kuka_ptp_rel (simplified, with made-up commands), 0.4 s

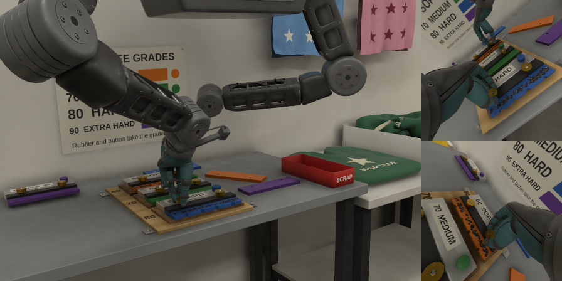R joints -15 26 -47 115 -12 -52 31, 280 -36 901, -1 1 -100, 88 47 0, 21, tips 15 28 124, 24 64 126, 6 65 125, -10 40 66. L joints -51 34 -49 122 -60 -50 72, 58 86 901, -1 0 -100, -98 20 1, 17, tips 14 -32 124, 23 -64 125, 6 -62 125, -10 -43 56. Torso joints 576. Base. Camera -773 578 1236, 80 -56 -21, -58 -82 -3

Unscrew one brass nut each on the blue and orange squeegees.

R: PTP_REL {A1 -0.64, A2 -0.45, A3 0.17, A4 0.00, A5 -1.53, A6 -0.49, A7 1.42}
R: GRIP(3.5)
R: SET_thumb({thumb_x -0.2, thumb_y 4.7, thumb_z -0.7})
R: SET_index({index_x -0.7, index_y -3.6, index_z -0.7})
R: SET_middle({middle_x -0.2, middle_y -1.6, middle_z -0.4})
R: SET_ring({ring_x 0.0, ring_y 0.0, ring_z -1.1})
L: PTP_REL {A1 2.43, A2 1.30, A3 -2.83, A4 -0.40, A5 0.03, A6 -2.80, A7 2.96}
L: GRIP(16.7)
L: SET_thumb({thumb_x -2.3, thumb_y 12.4, thumb_z 3.7})
L: SET_index({index_x 0.8, index_y -6.3, index_z 1.4})
L: SET_middle({middle_x 0.2, middle_y -5.4, middle_z 2.0})
